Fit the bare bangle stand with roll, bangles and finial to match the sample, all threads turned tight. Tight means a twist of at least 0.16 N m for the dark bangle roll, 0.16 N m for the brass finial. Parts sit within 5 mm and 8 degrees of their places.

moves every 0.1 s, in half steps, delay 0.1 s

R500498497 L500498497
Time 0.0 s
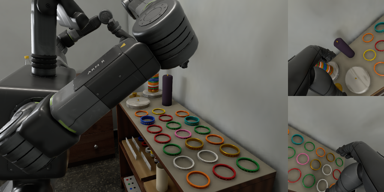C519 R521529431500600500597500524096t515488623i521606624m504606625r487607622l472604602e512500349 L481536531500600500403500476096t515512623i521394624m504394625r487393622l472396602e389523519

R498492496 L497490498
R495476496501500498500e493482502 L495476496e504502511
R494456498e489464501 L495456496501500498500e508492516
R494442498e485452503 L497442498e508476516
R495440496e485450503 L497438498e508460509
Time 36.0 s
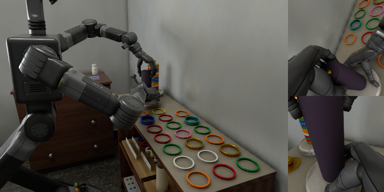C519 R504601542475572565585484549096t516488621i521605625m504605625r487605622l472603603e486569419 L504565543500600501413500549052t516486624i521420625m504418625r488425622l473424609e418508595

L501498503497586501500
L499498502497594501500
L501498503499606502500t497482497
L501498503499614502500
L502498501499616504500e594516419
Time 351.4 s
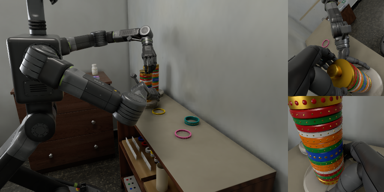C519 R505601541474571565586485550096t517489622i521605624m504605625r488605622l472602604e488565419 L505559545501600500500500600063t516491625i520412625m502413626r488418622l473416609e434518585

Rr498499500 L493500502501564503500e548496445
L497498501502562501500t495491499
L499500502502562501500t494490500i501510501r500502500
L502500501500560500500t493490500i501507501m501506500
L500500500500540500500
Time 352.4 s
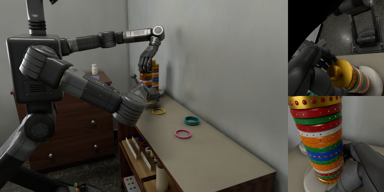C519 R504601541474571565585485550096t517490623i521605624m504605625r488605622l472602604e488565419 L504559545500600500560500580064t513492624i521413625m503413625r488420622l473416609e447517569

Lt499487499i500507500
Lt499488499m502507499
Lt499489499
Rr499499501 Li500507500
Lt500489499i500506500m502506499
Lt500490500m502505500
Rr498499501
Lt500491500r500499500
Lt500489499m502506499
Rr498499500 Lt500488499i500507500m502507499
Lr500501500
Lt500489500m502505500
Rr498499500 Lt500490500i500506500
Lt500491500
Lt500490499m502506499r500499500
Lt501488499m502507499
hold
Rt494504500 Lt500489500m502505500
Lt500491500r500501500
Li499505500m502504500
Rr498499500 Lm502506500
Lt501489499i500506500m502506499
Lr500499500
hold
Lt500490500m502505500
hold
Lt500492500i500505500m502504500
Rr498498501 Lm502506500
Lt500490500r500501500
hold
Li500506500
Rt495504501 Lt501489500
Lt501488499r500499500
Li500507500
Rt495504500
Li500506500
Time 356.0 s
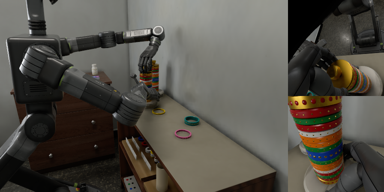C519 R504601541474571565585485550096t517490622i521605624m504605625r487605622l472602604e488565419 L504559545500600500560500580064t514492624i521413625m503413626r488419622l473416609e447517569

Lt500490500m502505499r500501500
Lt500491500i500505500
hold
hold
Lt501490500i500506500m502506500r500499500
hold
hold
Lt501489499
Lr500501500
hold
Lm502505499
Lt500491500i500505500
Lt500492500m502504500r500499500
hold
Lm501505500
Lt501491500
Rr499498501 Lm501506499r500501500
hold
hold
hold
Rr498498501
hold
hold
Rr498498500
hold
hold
hold
Rt494504501
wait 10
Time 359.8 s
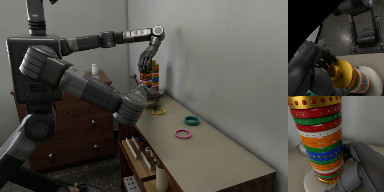C519 R504601541474571565585485550096t517490623i521605624m504605625r488605622l472602604e488565419 L504559545500600500561500580064t514492624i521413625m503413625r488420622l473416609e447517569

hold
Rr498499501
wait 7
Rr498499500
hold
hold
Rt495504500 Lt500491500m502505500r500499500
hold
hold
Lt500490500
Lr500501500
Rr498498500 Lt500489500
Li499506500m502506500
Lt500488499
Li500507500r500499500
Lm502507499
Rr498498501
Lt501489500i500506500m502505499
Lt500490500r500501500
Lt500491500i500505500
Lm502506500
Lt501489500i500506500
Rr498498501 Lt501488500m502507500r500499500
hold
Lt501487499i500507500
Lm502507499
Lt501486499r500501500
Lt501487499
hold
Lt501489499
Lt501489500i500506500m502506500r500499500
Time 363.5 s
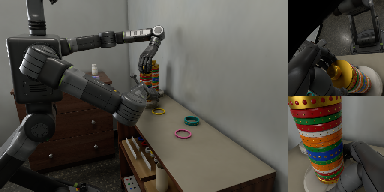C519 R504601541474571565585485550096t517490622i521605624m504605625r487605622l472602604e488565419 L504559545500600500561500580065t514492624i520413625m503412626r488419622l473416609e447517569

Lt501490500m502505500
Lt500494500i500503500m501503500
Lt500499500i500501500m500501500r500501500
Lt500501500i500499500m500499500r500499500l500499500
Lt500501500i500498500m500499500l500498500
Lt500502500i500498500m500499500r500497500l500497500
Lt500502500i500497500m500498500r500497500l500497500
L500498500t501507500i500494500m501494499r500490500l500492498
Li500496500r500489500l500492498
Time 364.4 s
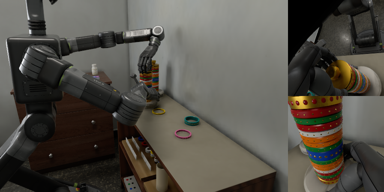C519 R504601541474571565585485550096t516490622i521605624m504605625r487605622l472602604e488565419 L503559546500600500560500580071t514495624i520409625m503409626r488416622l473412609e447517569

Lt501504500i501498500m501498500
Lm500501500
L498488499500498500500
L498462499500490500500m500501500
R501498498 L497434503500480500500e486462510
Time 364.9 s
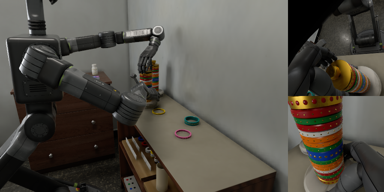C519 R504601541474571565585485550096t516490622i521605624m504605625r487605622l472602604e488565419 L504557546500600500560500580080t515501624i521406625m504406625r488406622l473405607e447516569

R500478500r499498500 L490414511500470500500e479456522
R504460489 L478416526500464500500e463462542
R515452454t499502501r501500500 L458438551500460500500e440476570
R525456422t502497501r501502500 L444462571500460500500
R531454405t503496501 L437478579500460500500
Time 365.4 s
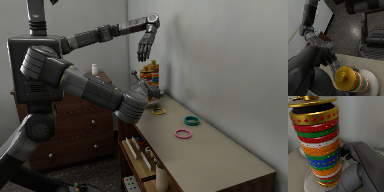C519 R507594535475572565586485549096t512493623i521605624m504605625r487604622l472602604e490559411 L499540553499600500535500594080t515501624i521406625m504406625r488406622l473405607e435508582

R530448407t502497500 L436486581500460500500
R532436407e502460448 L435488583500460500500e407504568
R527432414e500426423 L443490575500464500500e414502554
R527428416 L452492561500470500500e429500538
R526428422 L466492541500478500500e451504524
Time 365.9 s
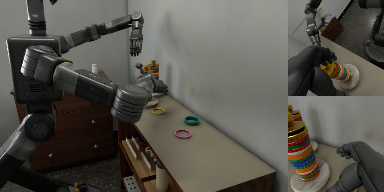C519 R514580513475572565586485550096t514489624i521605624m504605625r487605622l472602604e490543390 L484537573500600500502500600080t515501624i521406625m504406625r488406622l473405607e413509598

R518444439 L482496519
R514462456
R506482477 L501498498500500500500
hold
hold
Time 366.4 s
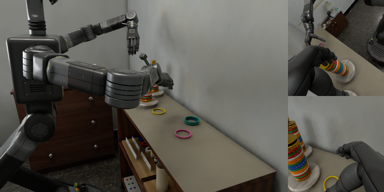C519 R518570502475572565586485550096t514489623i521605624m504605625r487605622l472602604e488534383 L481537577500600500495500600080t515501624i521406625m504406625r488406622l473405607e410510599

hold
hold
hold
R499498502 L497496497
hold
hold
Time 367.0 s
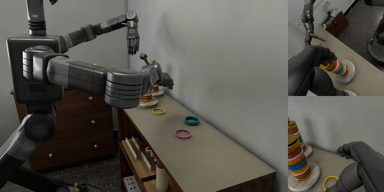C519 R518570502474572565586485550096t514489623i521605624m504605625r487605622l472602604e488534383 L481537577500600500495500600080t515501624i521406625m504406625r488406622l473405607e410510599

hold
L499498497
hold
hold
hold
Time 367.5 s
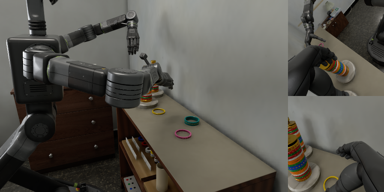C519 R518570502474572565586485550096t514489623i521605624m504605625r487605622l472602604e488534383 L481537576500600500495500600080t515501624i521406625m504406625r488406622l473405607e410510599

hold
hold
hold
hold
hold
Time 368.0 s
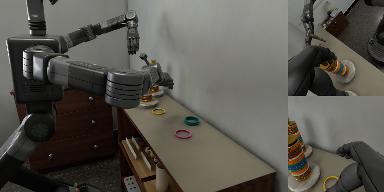C519 R518570502474572565586485550096t514489623i521605624m504605625r487605622l472602604e488534383 L481537577500600500495500600080t515501624i521406625m504406625r488406622l473405607e410510599

done
